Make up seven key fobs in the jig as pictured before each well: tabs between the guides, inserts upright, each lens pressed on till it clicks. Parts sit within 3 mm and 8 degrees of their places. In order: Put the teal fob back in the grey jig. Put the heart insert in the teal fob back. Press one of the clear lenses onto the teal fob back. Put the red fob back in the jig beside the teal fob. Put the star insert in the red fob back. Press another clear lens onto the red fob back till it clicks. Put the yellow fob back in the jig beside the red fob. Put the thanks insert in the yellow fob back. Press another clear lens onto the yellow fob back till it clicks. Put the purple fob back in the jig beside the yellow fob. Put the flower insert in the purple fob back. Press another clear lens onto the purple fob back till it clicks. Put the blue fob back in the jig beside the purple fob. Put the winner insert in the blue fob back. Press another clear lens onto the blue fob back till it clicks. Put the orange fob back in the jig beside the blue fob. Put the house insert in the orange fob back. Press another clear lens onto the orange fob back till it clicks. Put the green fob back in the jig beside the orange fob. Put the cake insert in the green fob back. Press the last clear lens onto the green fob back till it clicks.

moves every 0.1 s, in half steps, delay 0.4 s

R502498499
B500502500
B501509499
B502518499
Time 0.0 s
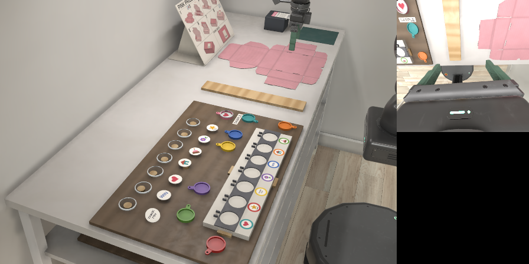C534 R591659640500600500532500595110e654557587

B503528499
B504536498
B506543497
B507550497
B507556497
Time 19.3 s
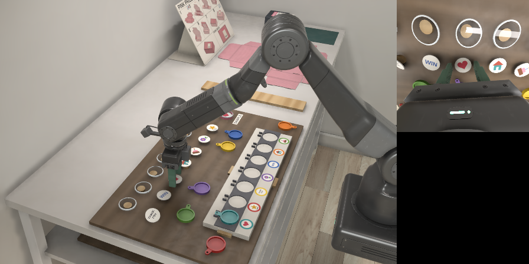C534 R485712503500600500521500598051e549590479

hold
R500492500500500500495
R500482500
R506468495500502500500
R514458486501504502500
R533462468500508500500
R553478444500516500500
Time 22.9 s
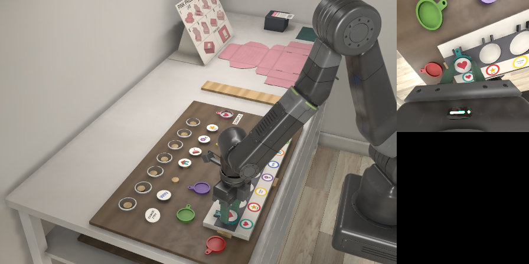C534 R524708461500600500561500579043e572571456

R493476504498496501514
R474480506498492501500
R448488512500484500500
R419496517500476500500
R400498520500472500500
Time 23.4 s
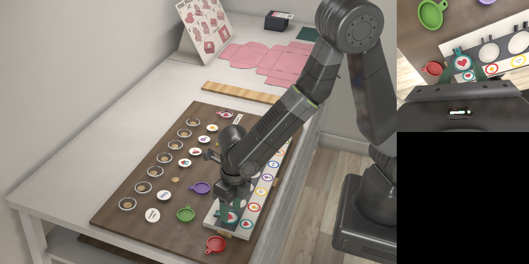C534 R523705461500600500560500580047e574569457

R394498522500472500500
R394498522500472500500
R394498522500472500500
R396500521501470502500
R396502521500470503500
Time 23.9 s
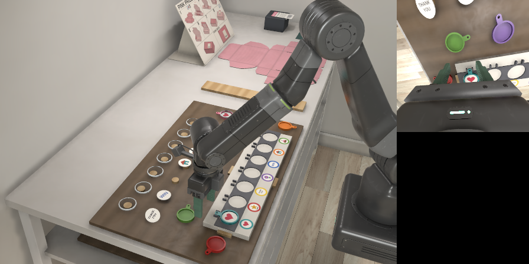C534 R501704465500600500542500591061e563577459

R396504521500470503500
R397510522500472500500
R407512519500474500500
R425512515500476503500
R449508511500482503500
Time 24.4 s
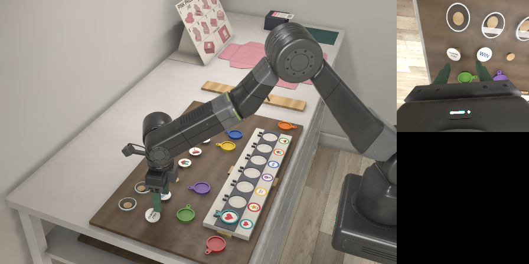C534 R472705470500600500515500599061e547592462

R472504507500490503500
R490500503
R498498501
R501498502500500500500
hold
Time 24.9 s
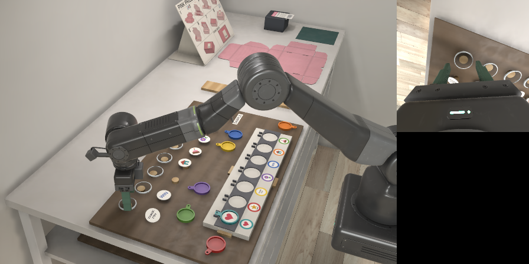C534 R454708474501600500496500600061e537607464

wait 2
R503500500
R503506500
R503512500
R503514500
R503510500
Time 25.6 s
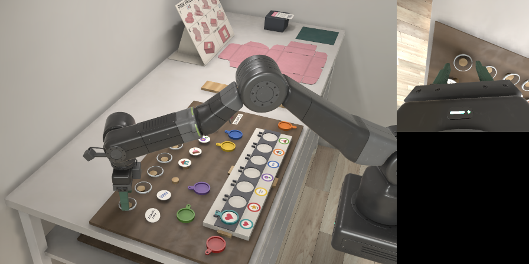C534 R453708474500600500496500600061e536608464

R501506502
R501502502500500500477
hold
hold
hold
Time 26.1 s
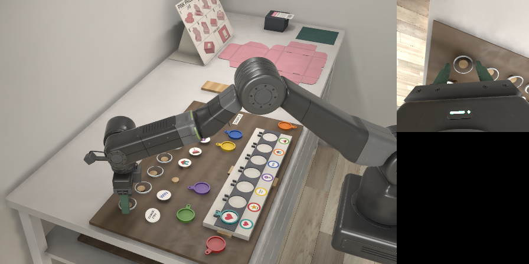C534 R453711474500600500496500600061e535610464

hold
hold
R503490500
R503480500
R510468500
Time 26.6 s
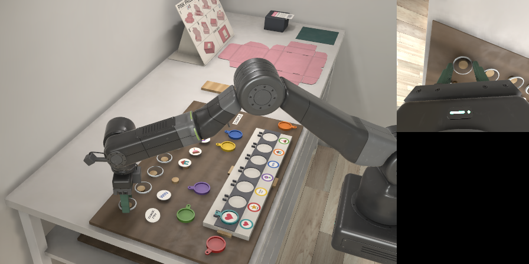C534 R453711474500600500496500600048e535610464

R524458498
R551462492
R581478485
R601492482
R610496480
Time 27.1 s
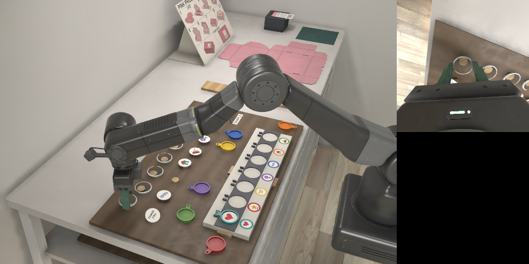C534 R455706474500600500496500600048e538605464

R612498479
R612498479
R610500480
R610500480
R610500480
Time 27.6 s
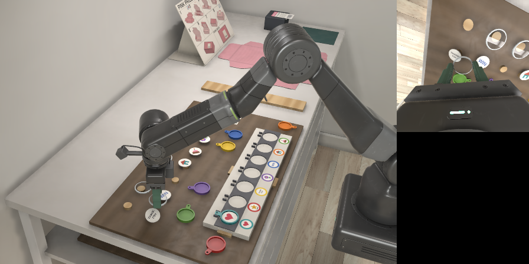C534 R478703469500600500496500600048e550589462

R610502480
R600506483
R581506485
R556504490
R533500493
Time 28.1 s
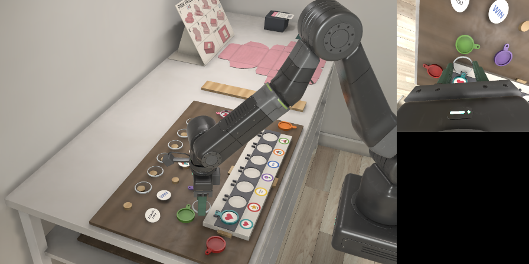C534 R511703464500600500496500600048e569573459

R514500499
R506500501
hold
hold
hold
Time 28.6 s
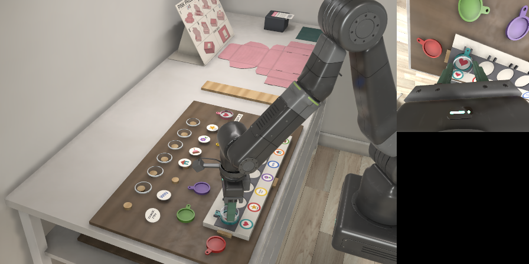C534 R524705461500600500496500600048e575569457

hold
R498504501
R498508501
R501510502
R501510502
R501508502
R501506502
R503506500
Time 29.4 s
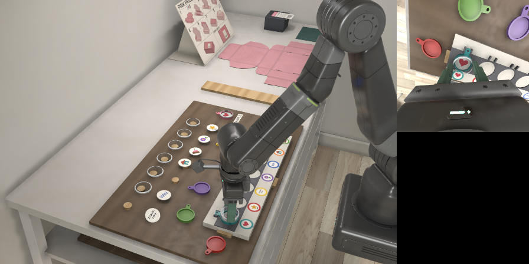C534 R524706461500600500496500600048e574570457

R503510500
R503514500
R503518500
hold
hold
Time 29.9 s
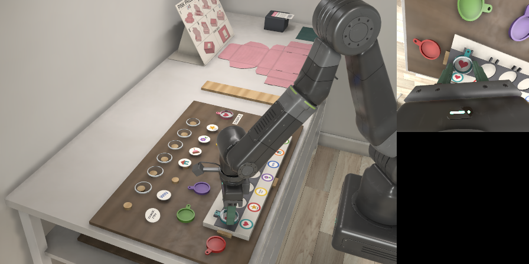C534 R524708461500600500496500600048e572571456

hold
R503506500
R503498500500500500510
R503498500500500500508
R503498500
hold
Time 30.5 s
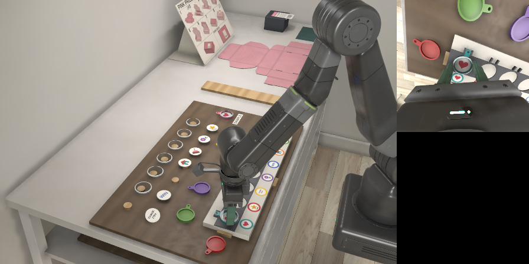C534 R524708461500600500496500600048e572571456

R501496502
R501488502
R502480499500498500506
R496478485500492500500
R487484469500486500500
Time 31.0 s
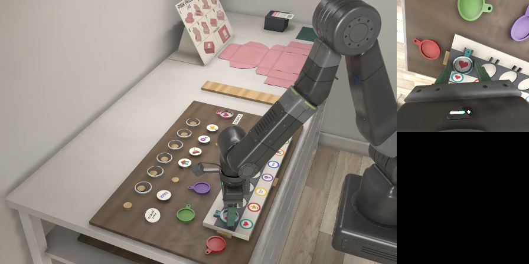C534 R524708461500600500496500600056e573570456

R476492445500478500500
R467498428500470500500
R467500428500468500500
R476502442500472500500
R487502465498480501500
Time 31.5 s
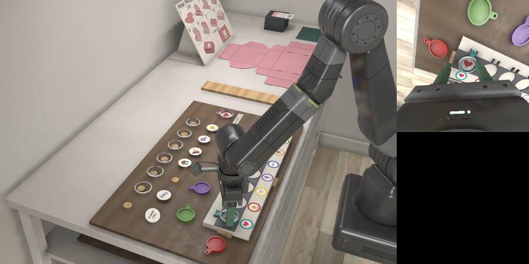C534 R521704454500600500485500599062e575570454

R495500484498490501500
R499500496
R500500500
R501500502500500500500
hold
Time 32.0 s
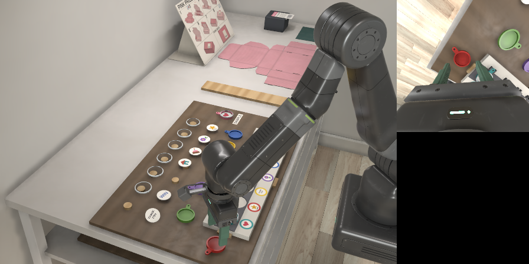C534 R515704441500600500464500593062e572573447

hold
R501514502
R501530502
R501538502
R501534502
R501522502
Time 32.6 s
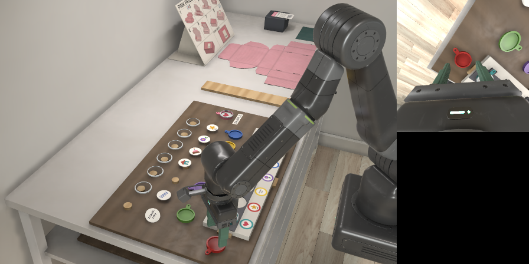C534 R515706441500600500464500593062e571574446

R504508502500500500482
hold
hold
hold
hold
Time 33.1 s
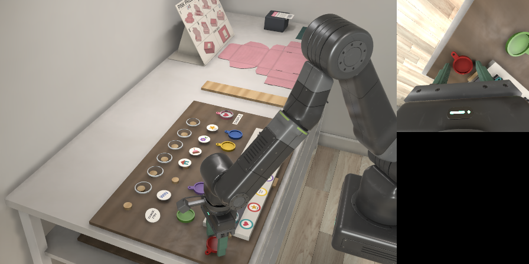C534 R515713441500600500464500593062e566578445

hold
hold
R501488502
R501474502
R504456505500504500500
R507448512500512500500
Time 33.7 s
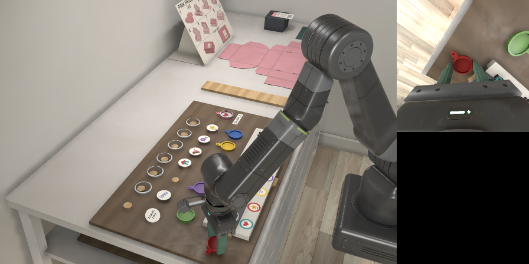C534 R515713441500600500464500593048e566578445

R515460531500530500500
R525480552500550500500
R533492569500564500500
R536496576500572500500
R538498578500574500500
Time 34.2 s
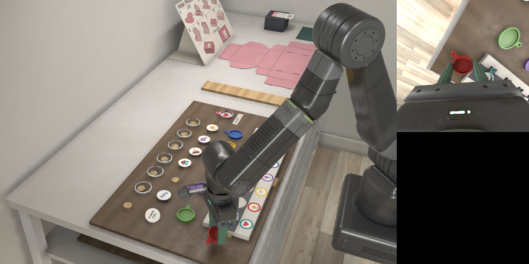C534 R516703444500600500475500597048e573572449

R538500578500574500500
R535502575500572500500
R533504569500570500500
R526506554502558499500
R519506536502544499500
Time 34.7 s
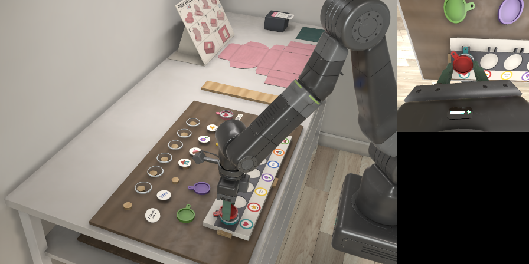C534 R525703464500600499540500592048e577567459

R512504521501528502500
R506502511501514502500
hold
hold
hold
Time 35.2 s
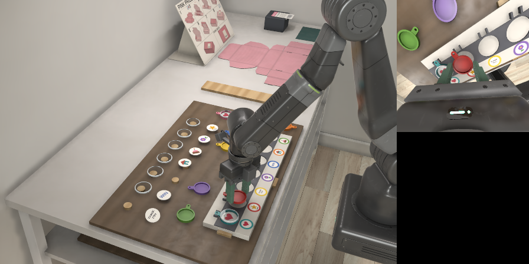C534 R530704477500600500578500563048e578567465

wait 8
R501504502
R503512500
R503518500
R503518500
R501516502
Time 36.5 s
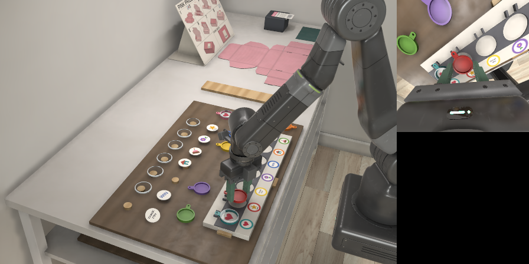C534 R531705477500600500579500561048e577567465

R501510502
R501506502
R503502500
hold
hold
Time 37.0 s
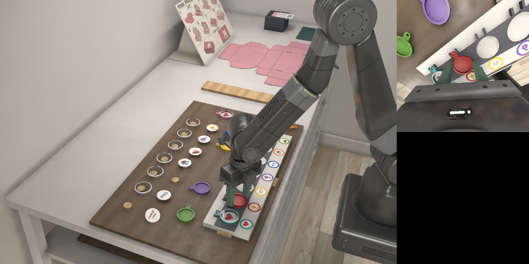C534 R531709477500600500579500561048e574569465

R503502500500502500510
R503502500500502500508
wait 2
R502492499
R502480499
R501472507498500501495
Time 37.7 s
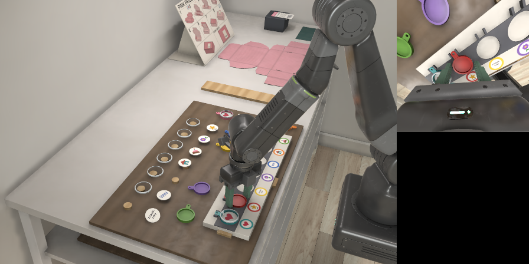C534 R531710477500600500580500561058e573569465

R498472523
R494480549
R489492579
R485498602
R485500611
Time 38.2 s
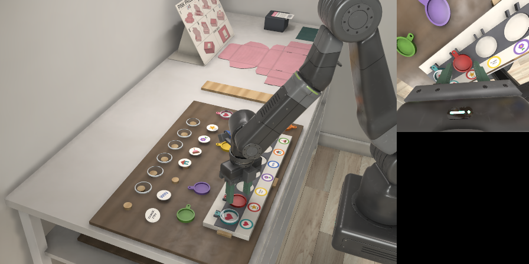C534 R530705479500600500580501561051e577567467

R486500612
R486498612
R486498612502500499500
R485500611
R485500611
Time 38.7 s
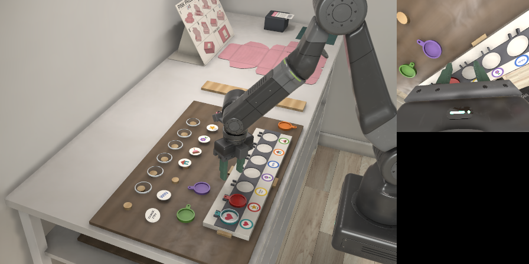C534 R526704505500600499580501561051e573569481

R485500611
R485502611
R485506611
R483510609
R485512608
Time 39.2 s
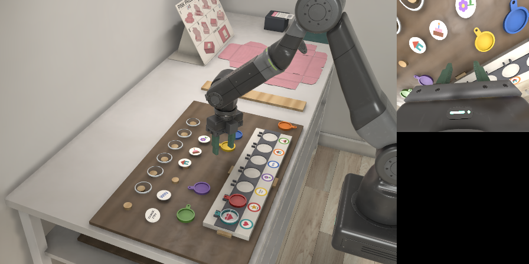C534 R522704533500600499580500561051e570574494

R487510598
R489508581
R492506556
R496502529
R499500511
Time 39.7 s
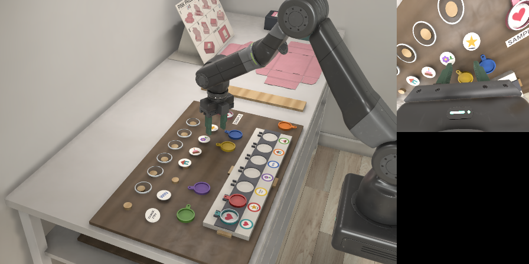C534 R516707565500600499580500561051e564587515

hold
R500498500
hold
hold
hold
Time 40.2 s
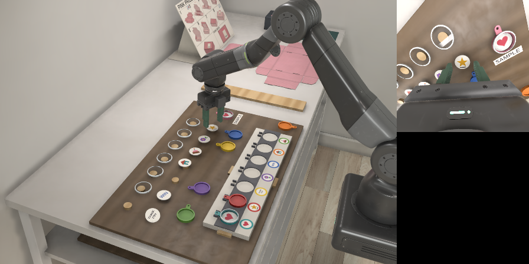C534 R515708574500600499580500561051e563592519

R502502496
R501510494
R499518496
R500518497
R502514499
R502508499
R502502499500500500483
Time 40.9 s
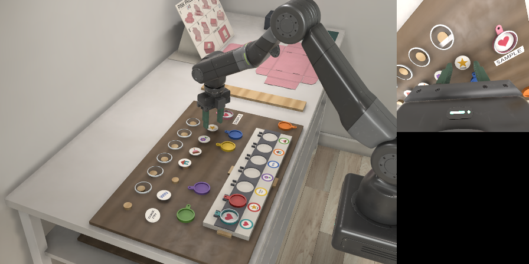C534 R515710574500600500580500561051e562592519

hold
hold
hold
hold
hold
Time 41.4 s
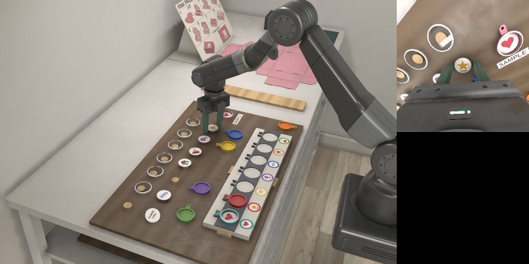C534 R515713574500600500580500561050e561594520

R502492499
R502482499
R502468490
R504458476501498502500
R507462448501494502500
R513480417500490500500
R518492395499486498500
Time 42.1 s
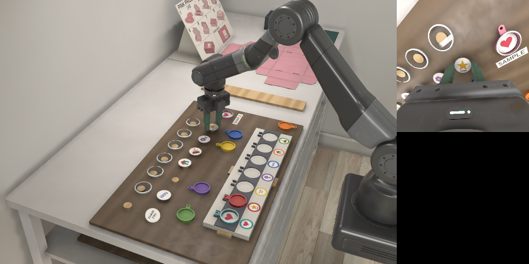C534 R515710574500600499580500561040e562592519

R520498388500482500500
R519498387500482500500
R517498388500482500500
R517498388499480498500
R520500388497480500500
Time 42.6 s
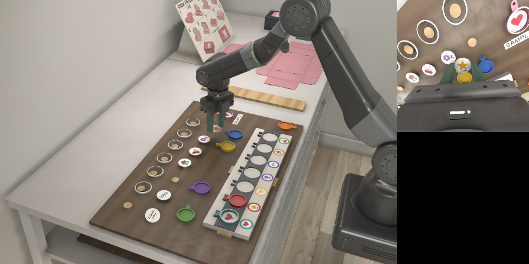C534 R518704554500600500574500567040e567580506

R520500388498480501500
R518498390500480500500
R517500388500482500500
R518502390500482500500
R518504390497482500500
